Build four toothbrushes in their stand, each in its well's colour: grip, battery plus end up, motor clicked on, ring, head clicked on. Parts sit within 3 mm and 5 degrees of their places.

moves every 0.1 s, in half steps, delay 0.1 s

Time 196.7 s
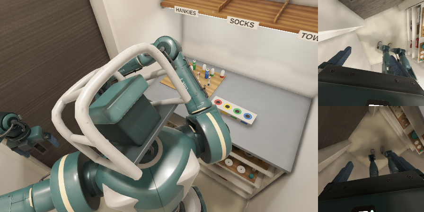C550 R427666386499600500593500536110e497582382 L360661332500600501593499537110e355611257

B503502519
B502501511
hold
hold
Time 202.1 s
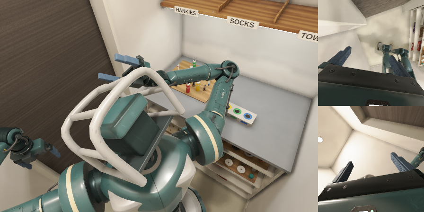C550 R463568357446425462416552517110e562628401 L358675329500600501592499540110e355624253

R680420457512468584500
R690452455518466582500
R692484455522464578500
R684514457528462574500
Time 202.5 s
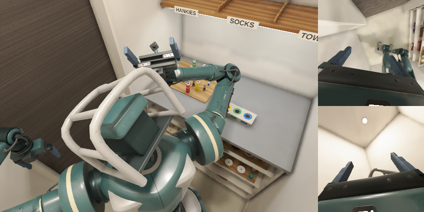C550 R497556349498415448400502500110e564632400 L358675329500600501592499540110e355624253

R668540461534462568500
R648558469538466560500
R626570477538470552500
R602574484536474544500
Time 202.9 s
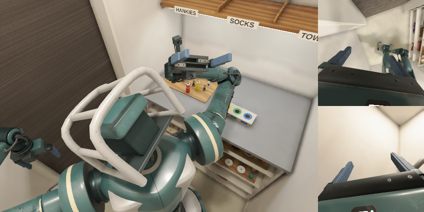C550 R535568340552445435415459467110e566636399 L358675329500600501592499540110e355624253

R578568492534476536500
R558558498530482530500
R540546500522488522500
R524530500514492514500e506498498
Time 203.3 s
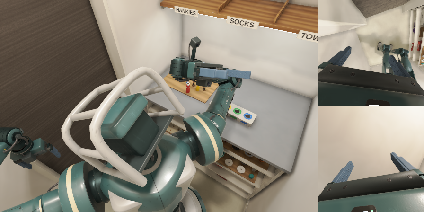C550 R547579339569471434430451448110e567637399 L358675329500600501592499540110e355624253

R512516500508496506500
hold
hold
hold
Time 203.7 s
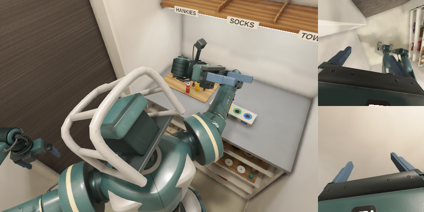C550 R549582339572477434433451444110e568637399 L358675329500600501592500540110e355624253

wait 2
R502500500
R506500496502498502500
R512500492506498506500
R516500488508496508500e486496508
R522502486510496510500e482496508
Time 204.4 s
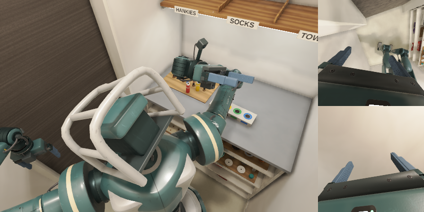C550 R552582338574482435436451441110e567636399 L358675328500600501592500540110e355624253

R530502484512496512500e482496508
R538504480516494514500e484492508
R544510478518492516500e484490508
R550514476518492518500e482490508
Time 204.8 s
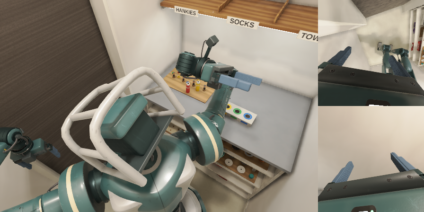C550 R559584333578497437444452433110e563634401 L358675328500600501592500540110e355625253

R556518478518492522500e476490510
R562524480520492524500e470488510
R566532482522490526500e472486510
R572540486522488528500e470484510
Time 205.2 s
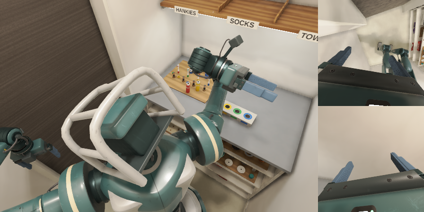C550 R571588329580517442455454424110e558632403 L358675329500600501592500540110e355625253

R576548492522488530500e466484510
R576556500522488532500e464484510
R576566508520486534500e466484508
R574574516520486536500e466484508
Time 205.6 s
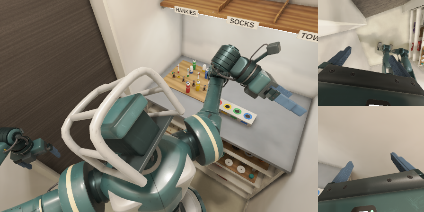C550 R589601328577547456475459412110e551629405 L358675329500600501592499540110e355624253

R572582524520486536500e466482506
R566588534518484536500e460482508
R558594546516482536500e458482506
R548600556514482536500e458484504
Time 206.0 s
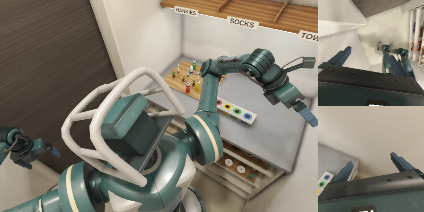C550 R602617334566569470493466406110e543625406 L358675329500600501592499540110e355624253

R538602562514482536500e462486504
R528604568512482534500e462486502
R516604574510482534500e460484500
R504602578508482534500e460482498
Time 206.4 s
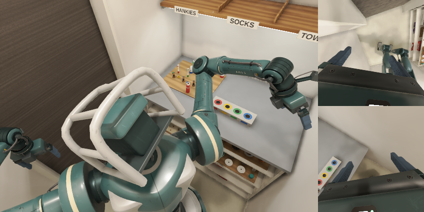C550 R610642350546588486515477404110e535622407 L358675328500600501592499540110e355624253

R492596578508482532500e462484498
R482592578508482530500e464486498
R474586576506482528500e464484496
R466580572504484526500e466488496
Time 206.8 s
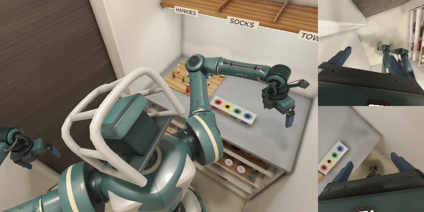C550 R607660365529596495530486406110e527619406 L358675329500600501592499540110e355624253

R462572566504484522500e468490496
R458566560502486520500e472490494
R458558554502486520500e474488494
R458548546502488518500e480492494
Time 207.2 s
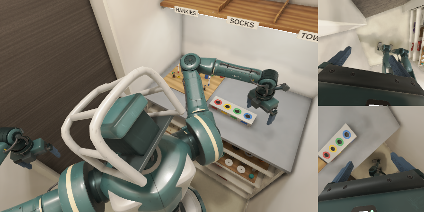C550 R598677380511599499543494410110e521617405 L358675329500600501592500540110e355624253

R462540538502490514500e482494496
R466532532500492512500e484494496
R472526526500494510500e488494496
R480518518500494506500e494496496
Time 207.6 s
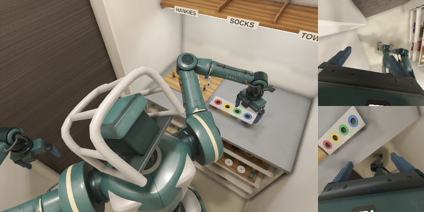C550 R591684387502600499549498413110e517616404 L358675329500600501592500540110e355625253

R488510510502496504500
R494504504
hold
hold
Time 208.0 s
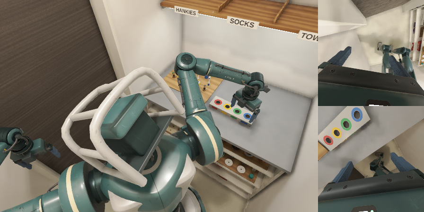C550 R588685389500600500551500414110e516616404 L358675329500600501592500540110e355624253

B500500501
B504498504
B513493512
B524486522
R500502504498500500500 B535480532
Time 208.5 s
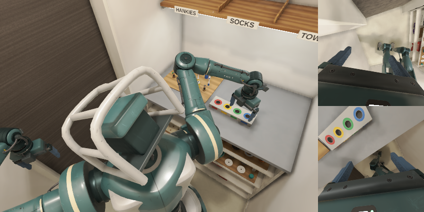C550 R586685397500600501553501415110e513616411 L357675330500600501590499543110e358624255

B544476540
R500502502 B551473546
B555471549
B556470551
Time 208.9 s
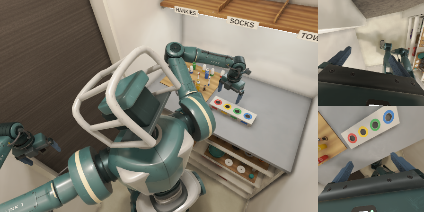C550 R575685429500600500563500422110e499616438 L356675336500600501585499553110e366624262

B555471550
B551473547
B545476541
B537480534
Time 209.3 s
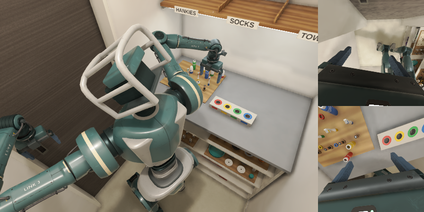C550 R556686468500600500573500432110e481616464 L353675344500600501576500565110e373624272

B527485525
B515491515
hold
hold
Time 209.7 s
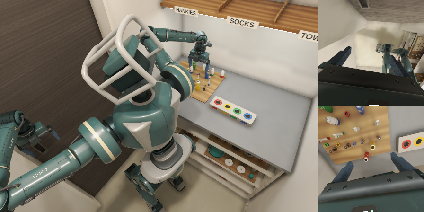C550 R546686484500600500578500437110e473616473 L351675347500600501572500570110e375624275

hold
hold
hold
hold
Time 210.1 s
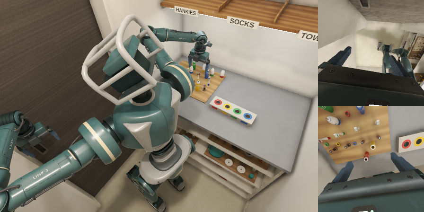C550 R547686483500600500577500437110e474616473 L351675346500600501572499570110e375624275

hold
R508498510500500500460
R518496522500500500460
R530504538500500500460
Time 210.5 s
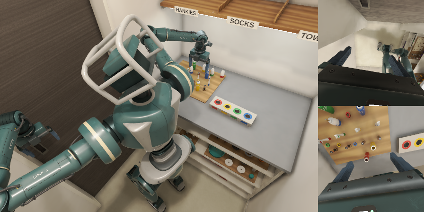C550 R548685485500600500577500437098e475616474 L351675346500600501572499570110e375624275

R542516552500500500460
R552526564500500500460
R558532572500502500466
R560538574
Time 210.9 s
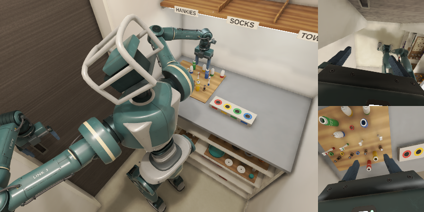C550 R560691500500600499577500436058e487621480 L351675347500600501572499570110e375624275

R560540574
R554542568e568530520
R546542558e562528514
R534540542502500498500e546528510
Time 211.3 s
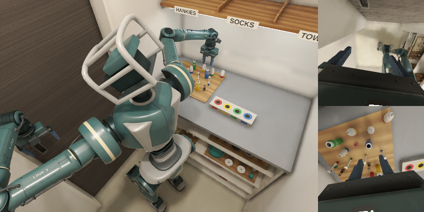C550 R571700513500600499577500436046e502628485 L351675347500600501572499570110e375624275

R520536526e528522506
R508524512
R504514504
R500506500
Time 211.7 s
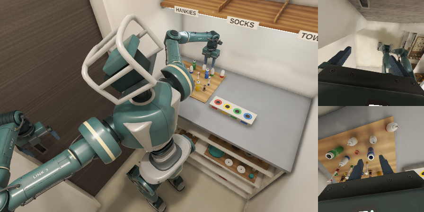C550 R573704516500600500577500436046e506631486 L351675347500600501572499570110e375624275

hold
hold
hold
hold
R496516498
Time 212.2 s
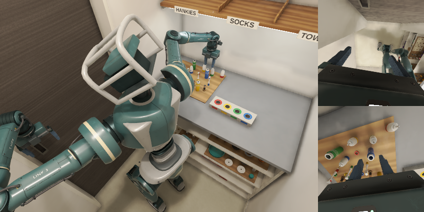C550 R573705516500600500577500436046e506631486 L351675346500600501572500570110e375624275

R492532494
R492548494502500502500
R494556496
R498556496
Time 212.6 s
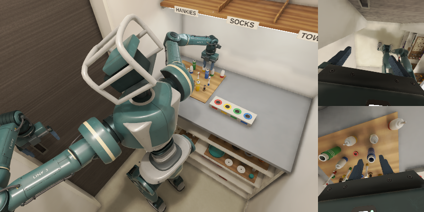C550 R571716515499600501577501436046e506635486 L351675346500600501572499570110e375624275

R498550500
R500536500
R500524500
hold
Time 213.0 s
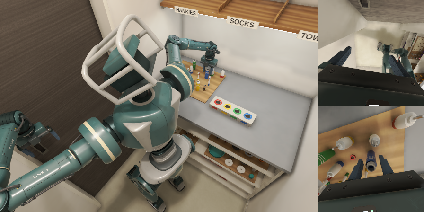C550 R571722515499600501577501436046e507640487 L351675347500600501572499570110e375624275

R500504500
hold
R500500500500500500475
hold
hold
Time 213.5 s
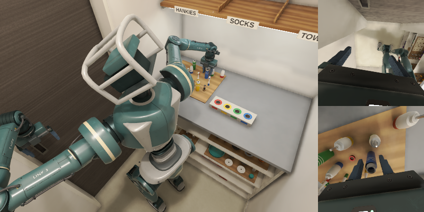C550 R571723515499600501577501436036e507640487 L351675347500600501572500570110e375624275

hold
hold
hold
R500490500
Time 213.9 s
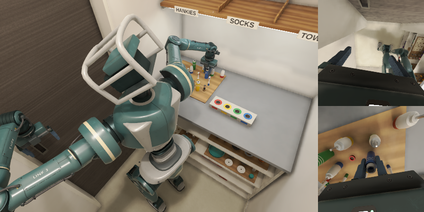C550 R571723515499600501577501436027e507640487 L351675347500600501572500570110e375624275

R500472500500500500490
R502454496e494470498
R504440492
R508430478
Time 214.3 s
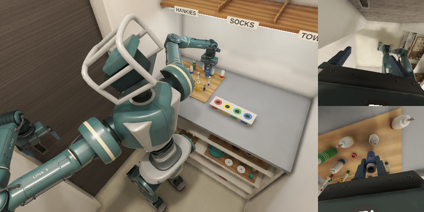C550 R572714514499600501577501436026e506635486 L351675347500600501572500570110e375624275

R518426458
R528434436
R536450416
R542468404e524470494
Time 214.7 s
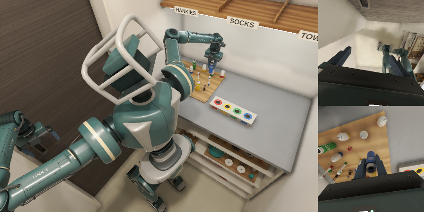C550 R578699499499600501577501436026e506627485 L351675346500600501572500570110e375624275

R546482398
R546494396
R546502396
R546506396
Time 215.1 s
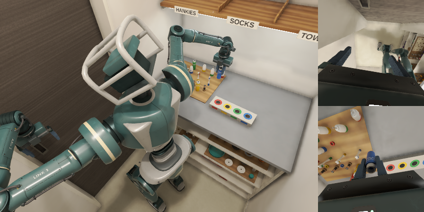C550 R587698479499600501577501436026e515624484 L351675346500600501572500570110e375625275

R546506396
R544508396
R544508398
R546506398
